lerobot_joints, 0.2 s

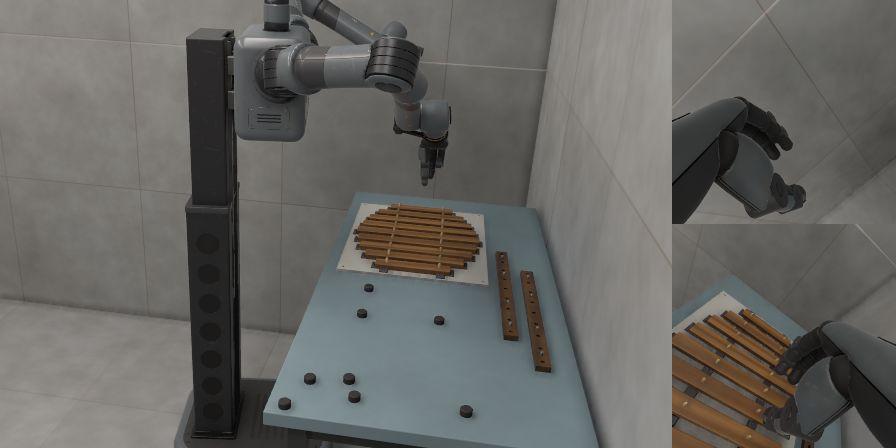R joints 91 65 -106 130 76 -22 10, 444 -7 234, 1 4 -100, 21 98 4, 38, tips 17 20 123, 26 74 125, 6 74 124, -13 40 66. L joints 55 125 -76 129 63 -68 107, 418 558 337, 0 0 -100, -29 -96 0, 40, tips 17 -18 124, 26 -75 124, 6 -75 125, -13 -40 66. Torso joints 769. Base. Camera 188 -1777 814, 1 93 -38, 100 0 4
{"right_j1.pos": 91.1, "right_j2.pos": 65.1, "right_j3.pos": -105.9, "right_j4.pos": 129.8, "right_j5.pos": 76.1, "right_j6.pos": -21.7, "right_j7.pos": 9.9, "right_grip.pos": 39, "right_thumb_x.pos": 16.8, "right_thumb_y.pos": 20.2, "right_thumb_z.pos": 123.2, "right_index_x.pos": 26.0, "right_index_y.pos": 74.4, "right_index_z.pos": 124.6, "right_middle_x.pos": 5.6, "right_middle_y.pos": 74.1, "right_middle_z.pos": 124.4, "right_ring_x.pos": -13.1, "right_ring_y.pos": 40.2, "right_ring_z.pos": 65.9, "left_j1.pos": 55.2, "left_j2.pos": 125.4, "left_j3.pos": -75.8, "left_j4.pos": 129.5, "left_j5.pos": 62.8, "left_j6.pos": -68.1, "left_j7.pos": 106.6, "left_grip.pos": 42, "left_thumb_x.pos": 16.5, "left_thumb_y.pos": -18.2, "left_thumb_z.pos": 123.7, "left_index_x.pos": 26.1, "left_index_y.pos": -75.1, "left_index_z.pos": 124.3, "left_middle_x.pos": 5.6, "left_middle_y.pos": -75.0, "left_middle_z.pos": 124.6, "left_ring_x.pos": -13.1, "left_ring_y.pos": -40.1, "left_ring_z.pos": 66.4, "t1.pos": 768.7, "forward.pos": 0.0, "left.pos": 0.0, "turn_left.pos": 0.0}

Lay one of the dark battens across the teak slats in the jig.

{"right_j1.pos": 87.2, "right_j2.pos": 67.1, "right_j3.pos": -105.2, "right_j4.pos": 127.0, "right_j5.pos": 68.3, "right_j6.pos": -23.0, "right_j7.pos": 19.2, "right_grip.pos": 39, "right_thumb_x.pos": 16.6, "right_thumb_y.pos": 19.7, "right_thumb_z.pos": 123.3, "right_index_x.pos": 26.1, "right_index_y.pos": 74.2, "right_index_z.pos": 124.8, "right_middle_x.pos": 5.6, "right_middle_y.pos": 73.9, "right_middle_z.pos": 124.6, "right_ring_x.pos": -13.1, "right_ring_y.pos": 39.9, "right_ring_z.pos": 67.2, "left_j1.pos": 53.9, "left_j2.pos": 120.0, "left_j3.pos": -75.9, "left_j4.pos": 127.2, "left_j5.pos": 59.1, "left_j6.pos": -64.4, "left_j7.pos": 103.7, "left_grip.pos": 41, "left_thumb_x.pos": 16.5, "left_thumb_y.pos": -18.4, "left_thumb_z.pos": 123.6, "left_index_x.pos": 26.0, "left_index_y.pos": -75.2, "left_index_z.pos": 124.3, "left_middle_x.pos": 5.6, "left_middle_y.pos": -75.6, "left_middle_z.pos": 124.6, "left_ring_x.pos": -13.1, "left_ring_y.pos": -40.1, "left_ring_z.pos": 66.5, "t1.pos": 768.7, "forward.pos": -0.1, "left.pos": 0.0, "turn_left.pos": 0.0}
